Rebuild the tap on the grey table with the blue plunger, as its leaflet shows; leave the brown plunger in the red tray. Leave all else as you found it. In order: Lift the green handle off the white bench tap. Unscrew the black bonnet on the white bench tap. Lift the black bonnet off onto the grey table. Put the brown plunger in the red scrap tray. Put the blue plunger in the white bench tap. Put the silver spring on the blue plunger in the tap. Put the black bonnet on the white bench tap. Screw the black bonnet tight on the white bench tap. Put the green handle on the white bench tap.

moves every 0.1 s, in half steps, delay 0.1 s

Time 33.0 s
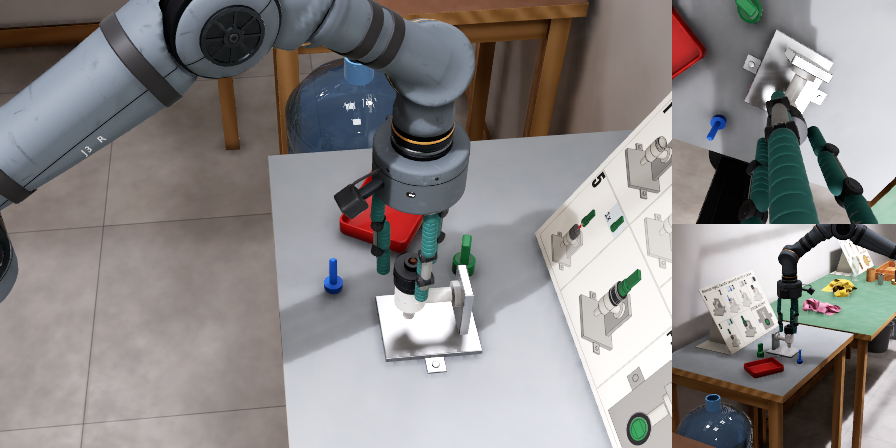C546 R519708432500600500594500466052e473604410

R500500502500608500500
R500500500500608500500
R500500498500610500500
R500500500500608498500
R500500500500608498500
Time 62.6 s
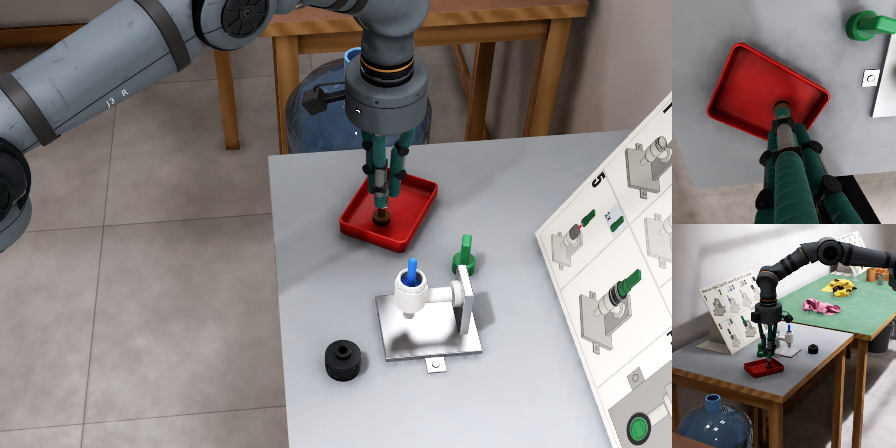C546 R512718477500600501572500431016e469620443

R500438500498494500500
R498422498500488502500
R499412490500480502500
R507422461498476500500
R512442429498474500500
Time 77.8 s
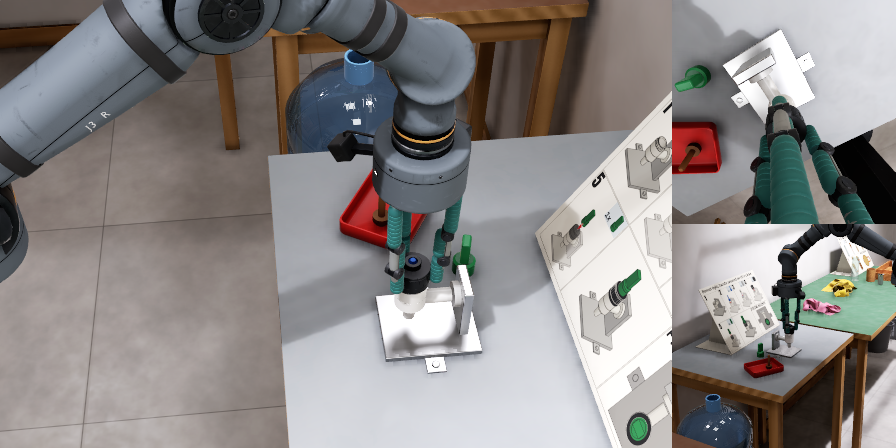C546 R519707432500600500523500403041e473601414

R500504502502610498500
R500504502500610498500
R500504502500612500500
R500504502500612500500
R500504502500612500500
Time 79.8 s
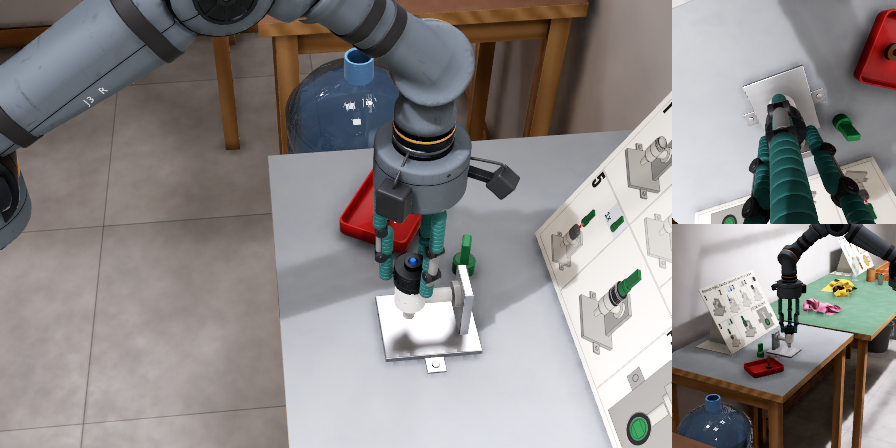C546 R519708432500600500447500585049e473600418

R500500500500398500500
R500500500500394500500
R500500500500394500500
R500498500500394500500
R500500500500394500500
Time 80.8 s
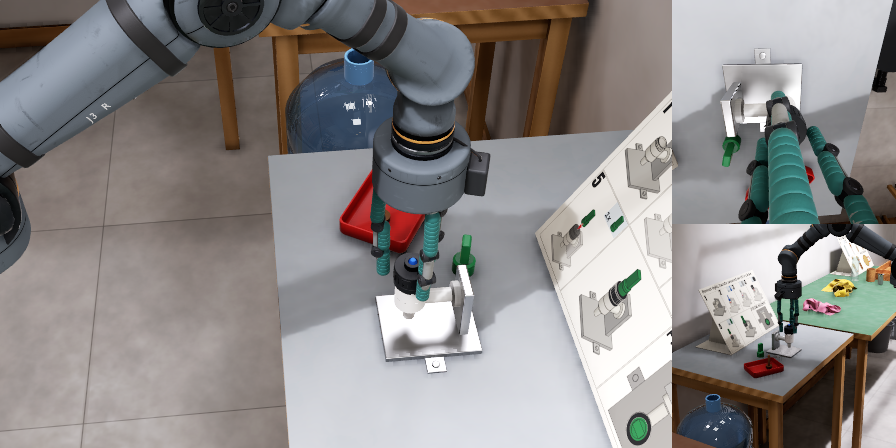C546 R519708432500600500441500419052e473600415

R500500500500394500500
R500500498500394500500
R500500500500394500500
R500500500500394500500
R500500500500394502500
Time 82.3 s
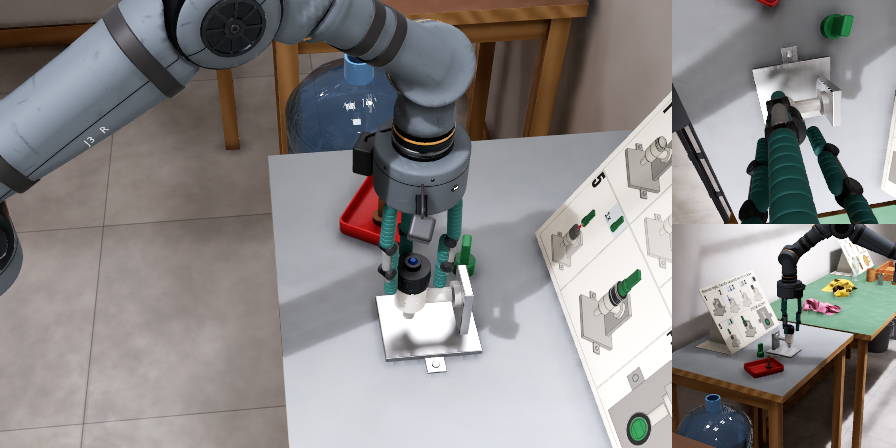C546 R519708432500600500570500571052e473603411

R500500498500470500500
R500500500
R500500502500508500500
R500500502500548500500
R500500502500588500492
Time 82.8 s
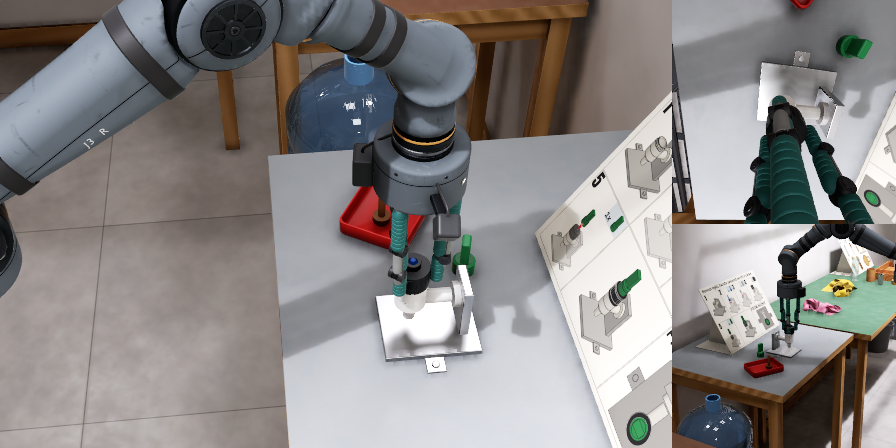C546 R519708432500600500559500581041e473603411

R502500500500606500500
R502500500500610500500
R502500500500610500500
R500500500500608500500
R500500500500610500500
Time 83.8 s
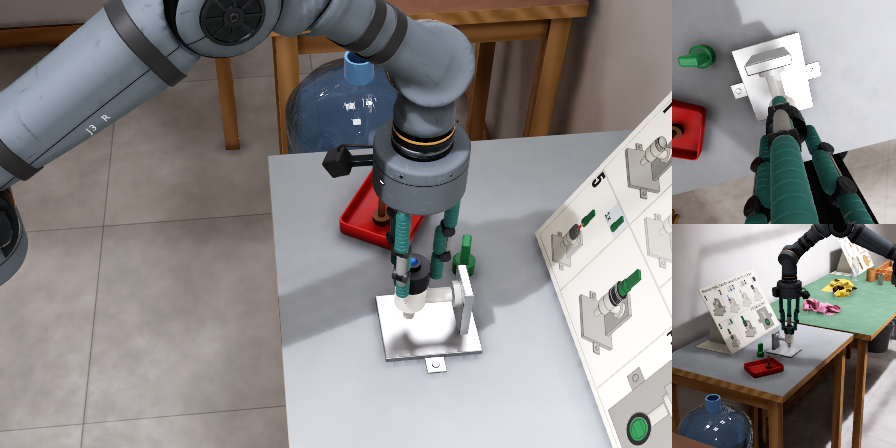C546 R519708432500600500547500412041e474601413

R500500500500610500500
R500500500500610500500
R500500500500608500500
R500500500500610500500
R500500500500610500500
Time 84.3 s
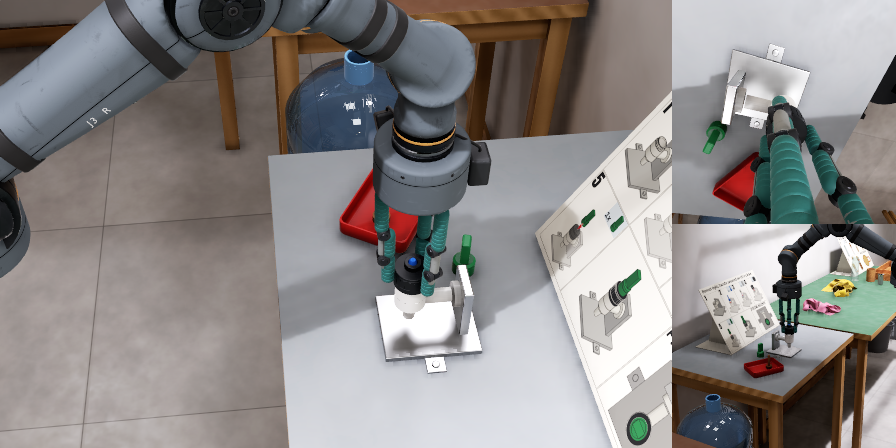C546 R519708432500600500448500414041e474601414

R500500500500610500500
R500500500500610500500
R500500500500610500500
R500500500500608500500
R500500500500610500500
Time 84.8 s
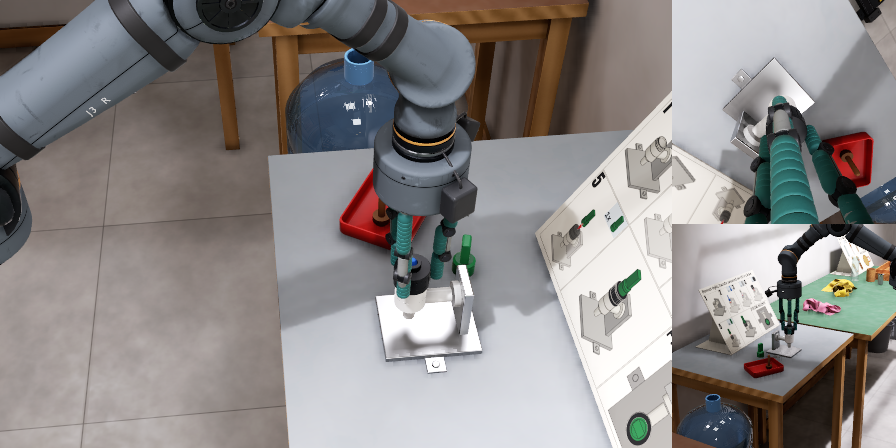C546 R519708432500600500400500501041e474600416

R500500500500610500500
R500500502500610498500
R500500502500610498500
R500500502500602500500
R500500500500562500500
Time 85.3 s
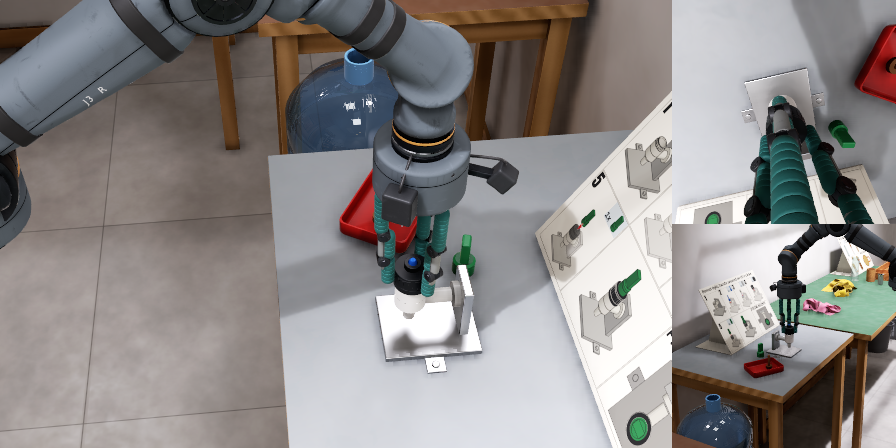C546 R519708432500600500449500586041e473600419

R500500500500522500500
hold
hold
R500500502500498500511
R500500502500490498500
R500500502500454498500
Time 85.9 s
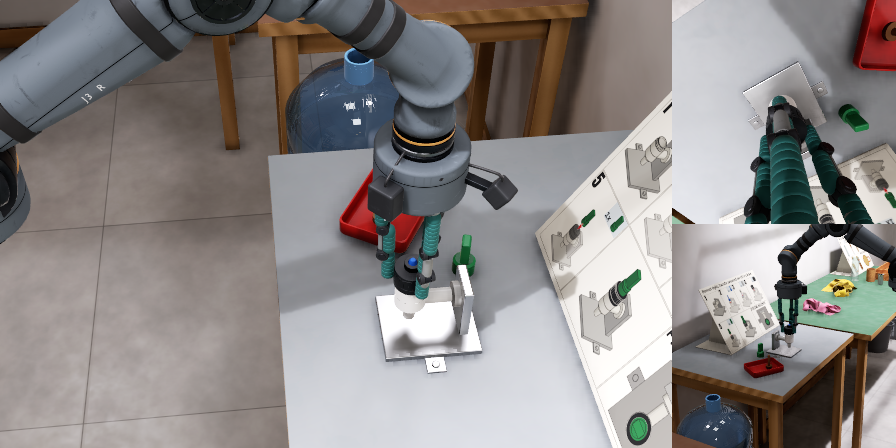C546 R519708432500600500466500594041e473600419

R500500500500414500500
R500500498500394502500
R500500498500392502500
R500500500500392500500
R500500500500392500500
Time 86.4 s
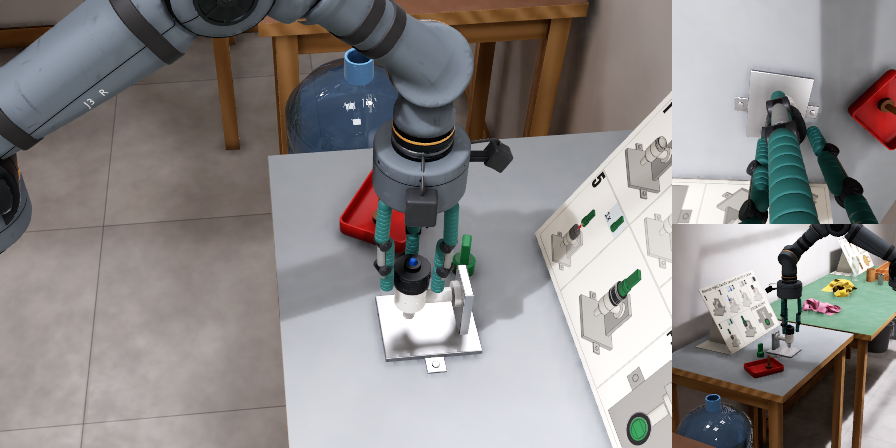C546 R519708432500600500411500545052e473600418

R500500500500392500500
R500500498500392500500
R500500500500392500500
R500500500500392500500
R500500500500392500500
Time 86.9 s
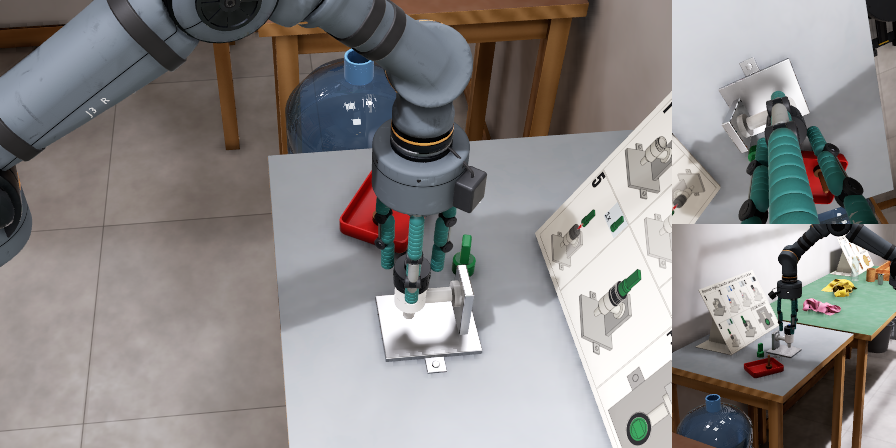C546 R519708432501600500415500448052e473600416

R500500500500392500500
R500500500500392502500
R500500500500392502500
R500500500500392500500
R500500500500392500500
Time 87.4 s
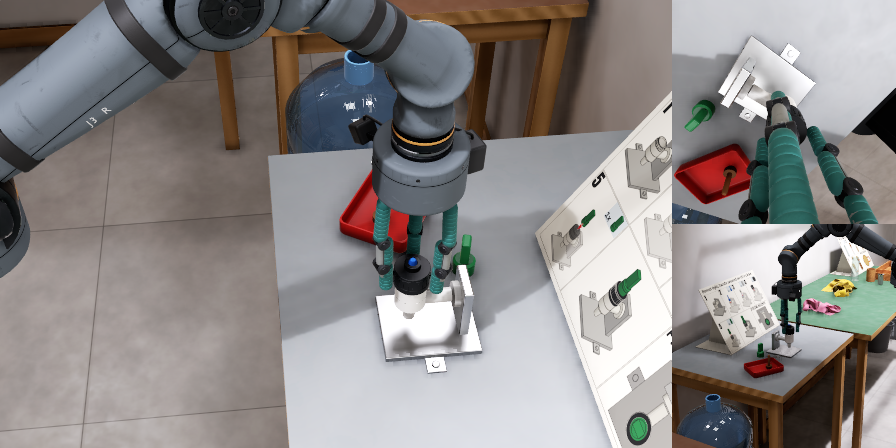C546 R519708432500600500500500400052e474601414

R500500500500392500500
R502500500500392500500
R500502500500390500500
R500502500498392500500
R500500500498392500500
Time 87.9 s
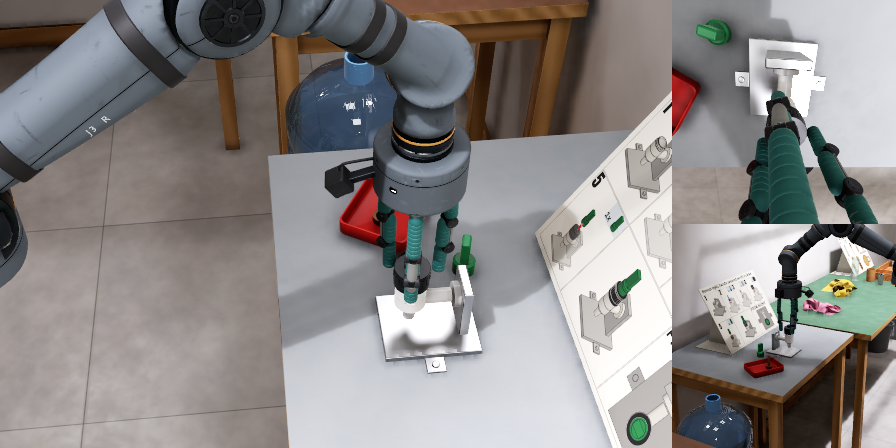C546 R519708432500600500585500448052e473601413

R500498500500392500500
R500500500500392500500
R500500498500392500500
R500500500500390500500
R500500500500398500484
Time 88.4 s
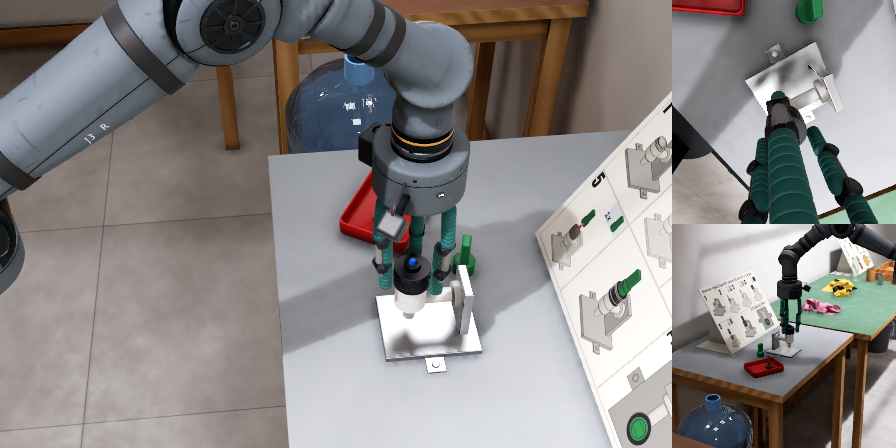C546 R519708432500600500589500545052e473602412

R500500500500432500500
R500500500500470500500
hold
R500500500500508500500
R500500500500546500500
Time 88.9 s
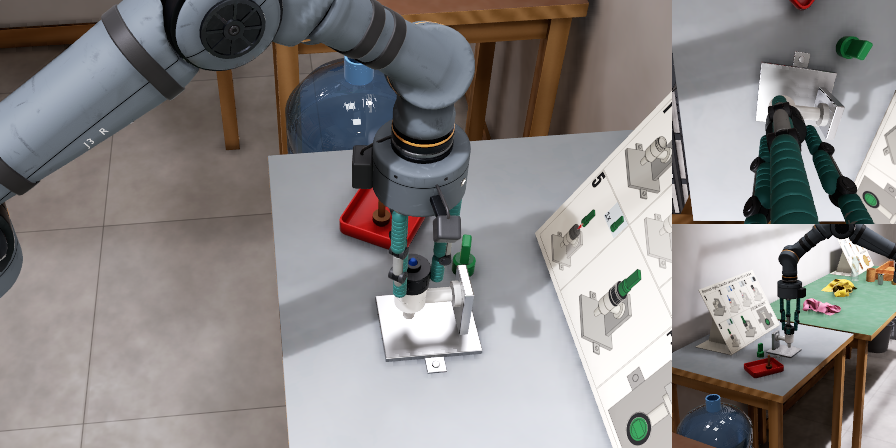C546 R519708432500600501554499584042e473603411

R500500500500588500492
R500500502500606500500
R500500502500610500500e500502500
R500500502500610500500
R500500500500610500500
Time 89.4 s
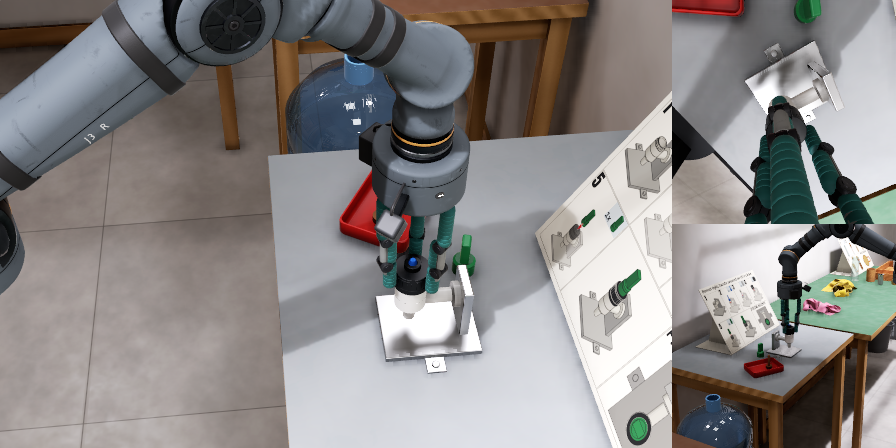C546 R519708432500600500597500524041e473602411

R500500502502608500500
R500500502502608500500
R500500502502610500500
R500500502502610500500
R500500502502610500500
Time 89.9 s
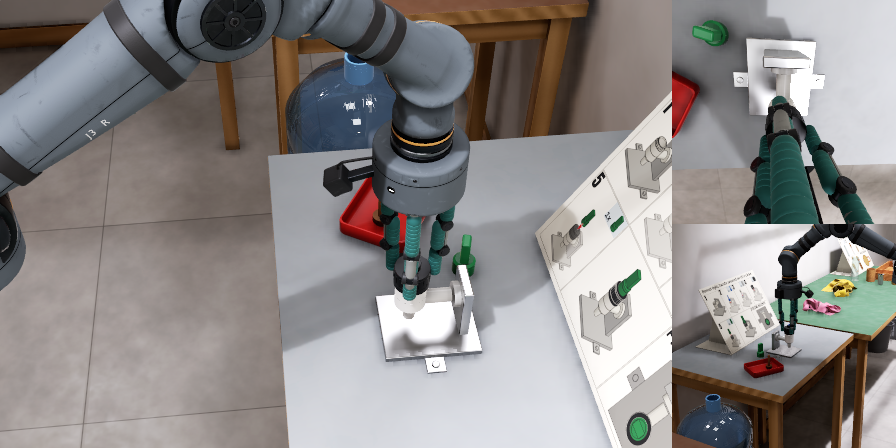C546 R519708432500600500571500429041e474602413

R500500502502610500500
R500500502502610500500
R500500502502610498500
R500500502502610498500
R502500500502610498500
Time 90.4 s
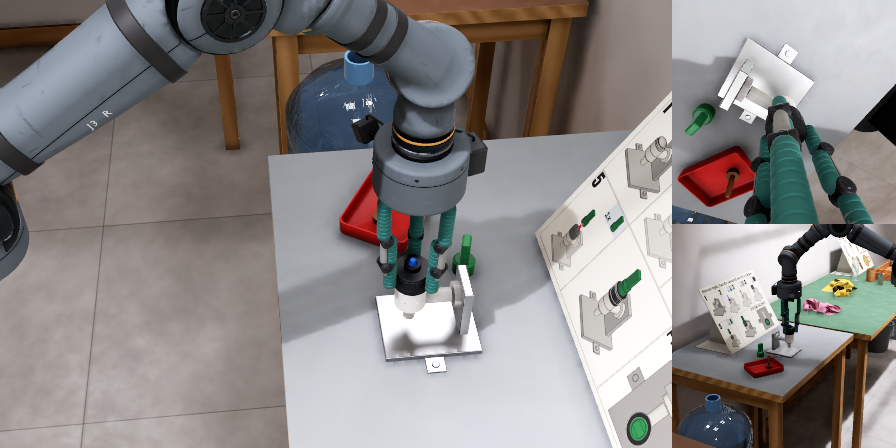C546 R519708432500600500476500403041e474601414

R502500500502610498500
R502500500502610498500
R500500500502610498500
R500500500500610500500
R500500500500610500500
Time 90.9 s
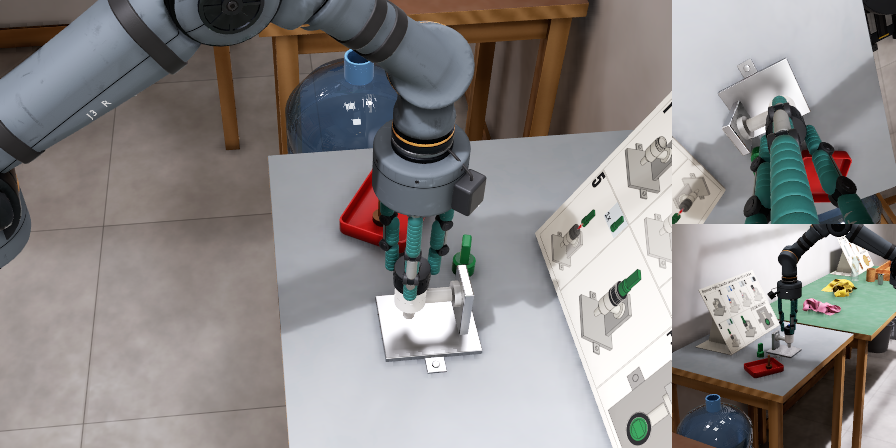C546 R519709432500600500404500471041e474600416

R500500500500608500500
R500500500500610500500
R500500500500610500500
R500500500500610500500
R500500500500602500500
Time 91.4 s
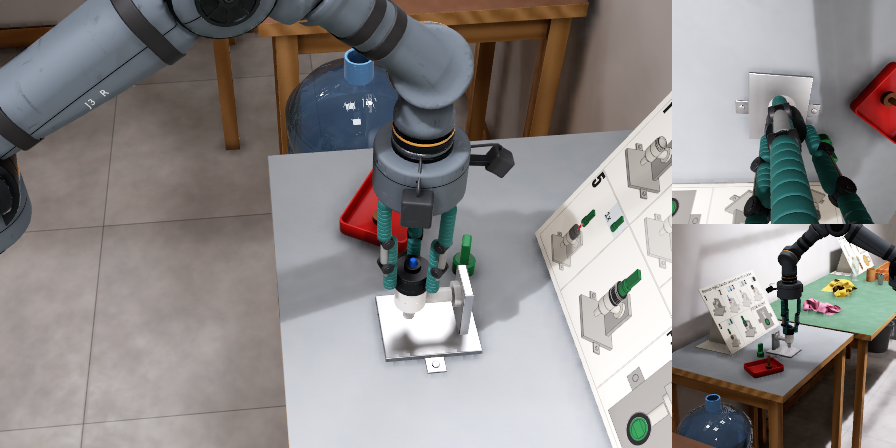C546 R519709432500600500426500568041e473600418

R500500500500564500500
hold
R500500500500504498500
hold
hold
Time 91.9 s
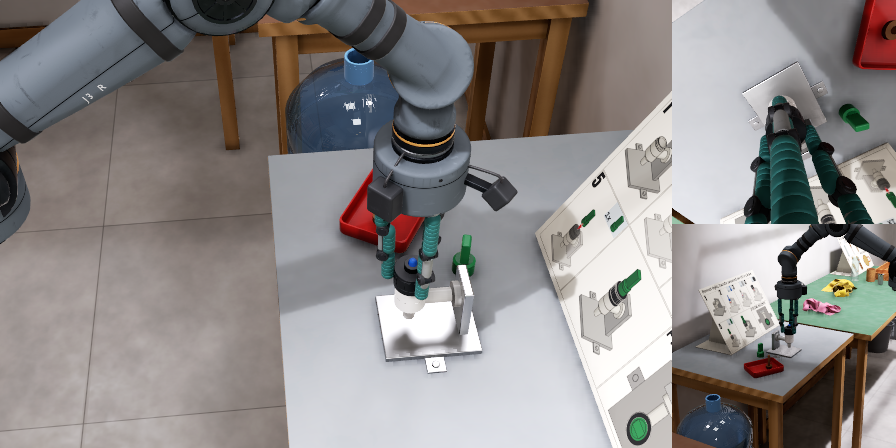C546 R519709432500600500467500594041e473600419

R500500500500498500511
R500500500500490500500
R500500500500454498500
R500500500500414498500
R500500500500396500500
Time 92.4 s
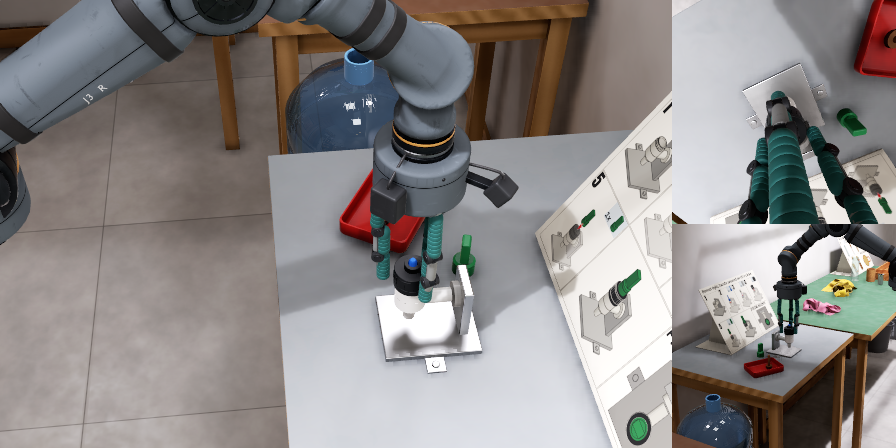C546 R519709432500600500454500589052e473600419

R500500500500392500500
R502500500500392500500
R500500500500392500500
R500500500500394500500
R500500500500394500500
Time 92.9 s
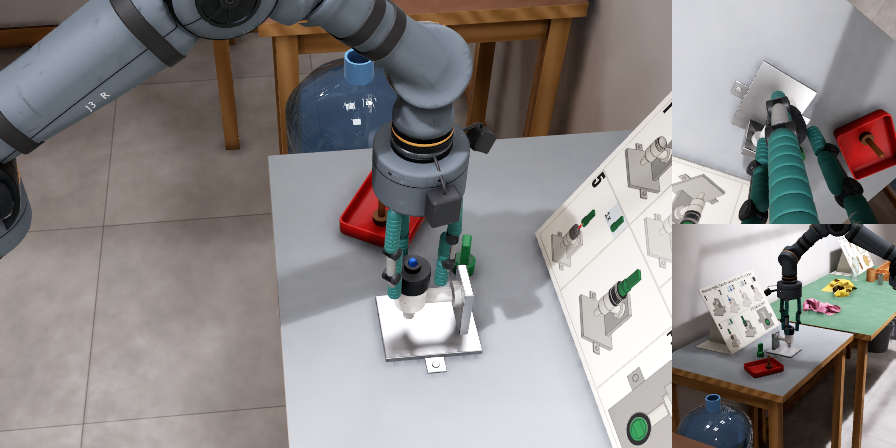C546 R519709432500600500400500508052e473600417

R500500500500392500500
R500500500500392500500
R502500500500394500500
R500500500500392500500
R500500500500392500500
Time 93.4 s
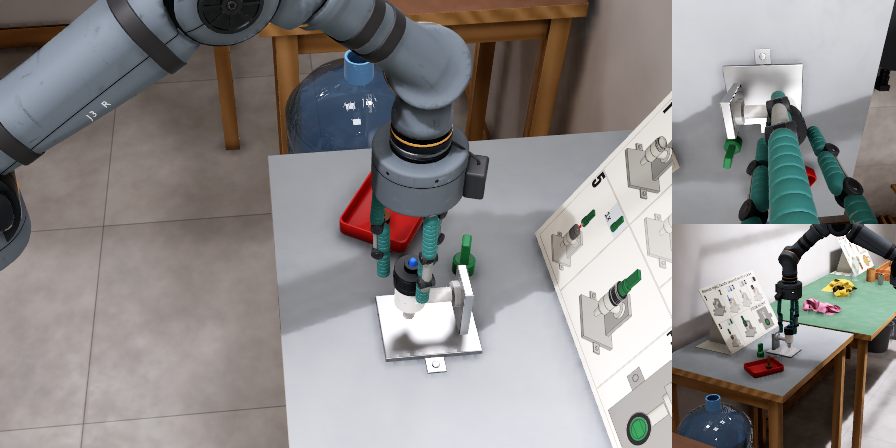C546 R519709432501600500440500420052e474600415

R500500498500392500500
R500500500498392500500
R500500500498392500500
R500500500500394502500
R500500500500394502500
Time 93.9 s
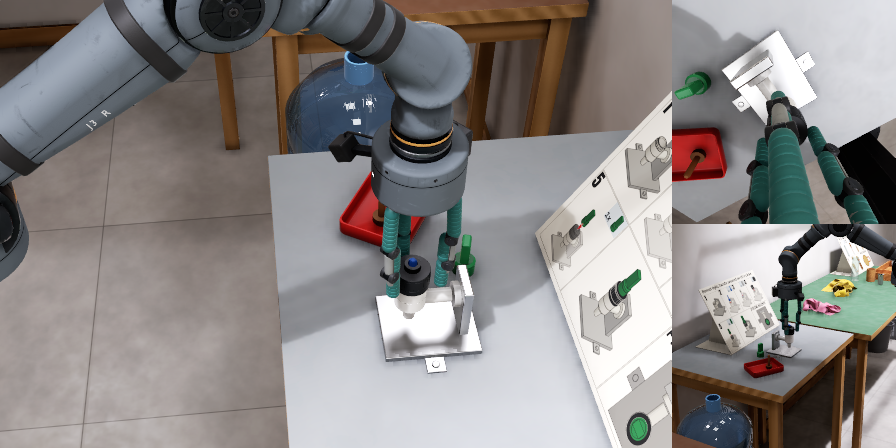C546 R519709432501600500537500407052e473601414

R500500500500392500500
R498500500500392500500
R500500500500394500500
R500500500500394500500
R500500500498392500500
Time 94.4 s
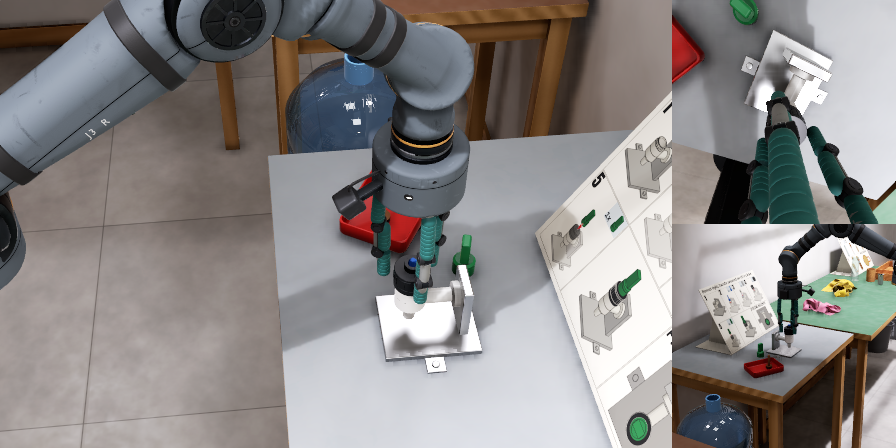C546 R519709432500600501598500481052e474602412

R500500500498392500500
R500500500500392500500
R502500498500400500480
R502500500500432500500
R500502502500468500500
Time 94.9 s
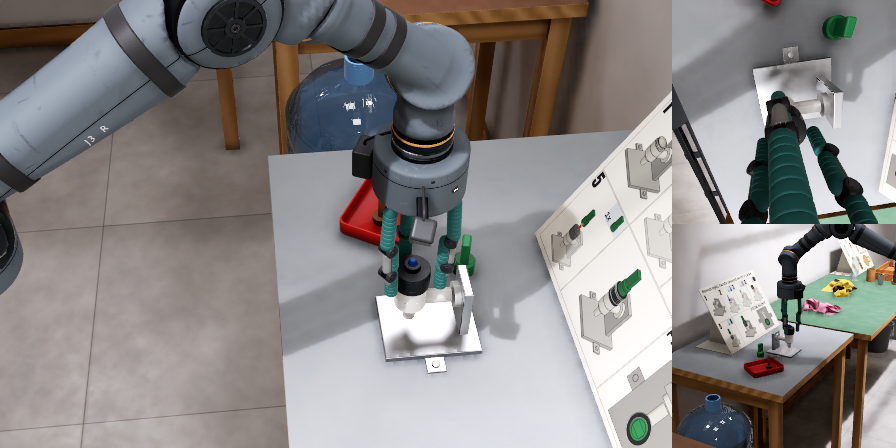C546 R519709432500600500569500572052e474603411

R498502500
R500502500500508500500
R500502500500548500500e498504496
R500502500500588500500
R500502500500606500500
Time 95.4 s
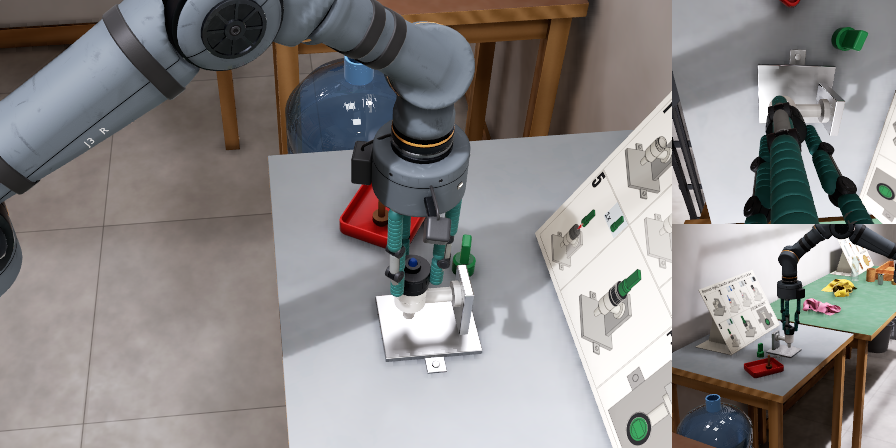C546 R519709432500600500570500572041e473603411

R500502500500608500500
R500502500502608500500
R500502500502608500500
R500502500502610500500
R500502500502610500500
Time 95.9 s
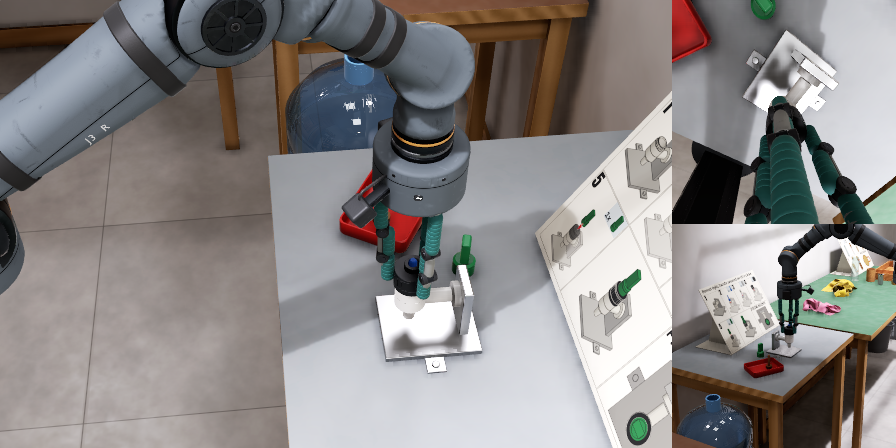C546 R519709432500600500598500480041e474603412

R500502500502608500500
R500502500502602500500
R500502500502582500500
R500502500502560500500
R500502500502548500500
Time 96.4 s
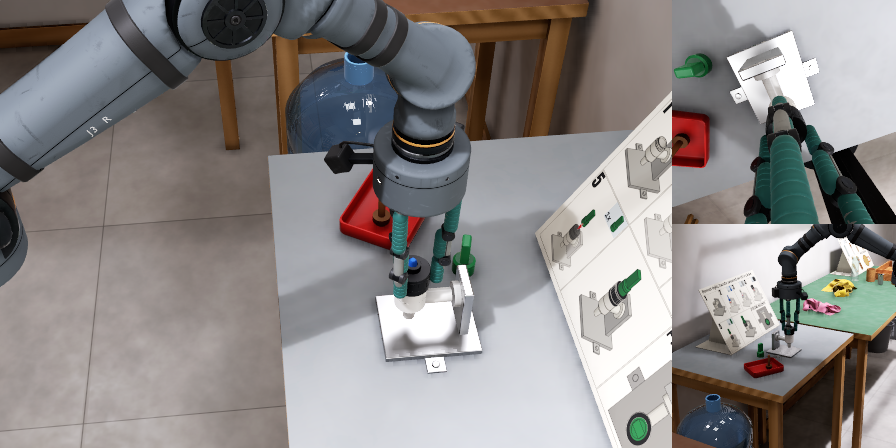C546 R519709432500600500541500409041e474602413

R500502500500546500500
R500502500500546500500
R500502500502546498500
R500502500500546498500
R500502500500546500500
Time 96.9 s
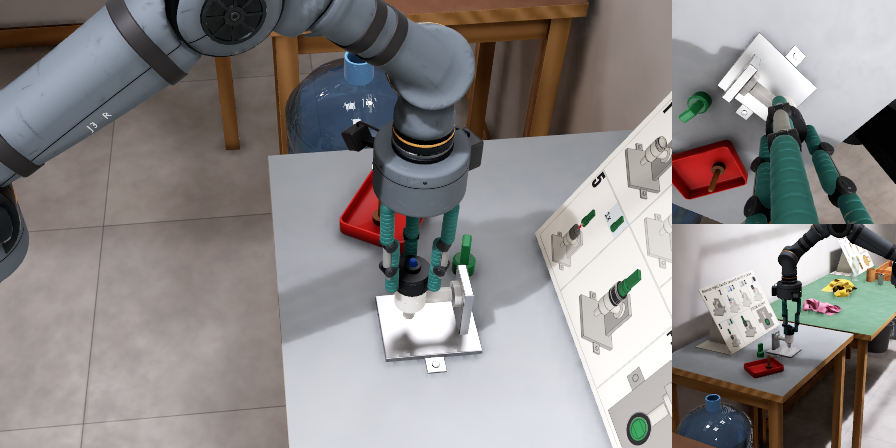C546 R519709432500600500498500400041e474601414

R500502500500546500500
R500502500500546500500
R500502500500548500500
R500502500500546500500
R500502500500530500500
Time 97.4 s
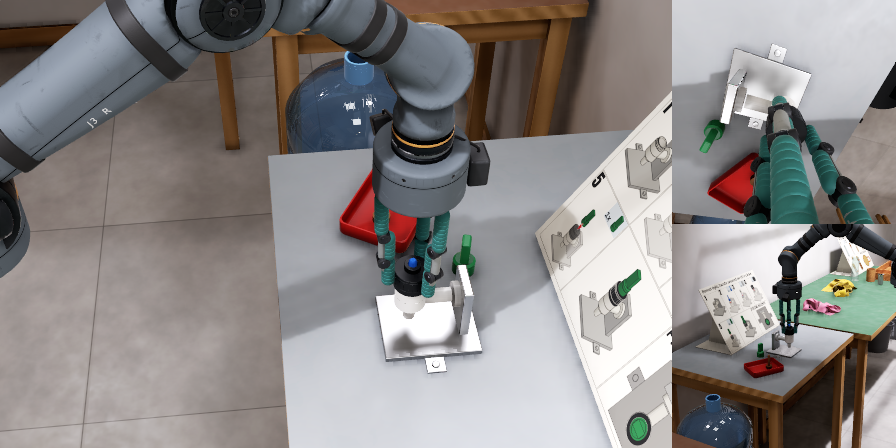C546 R519709432500600500457500410041e474601415

hold
hold
R500502500500504500513
hold
hold
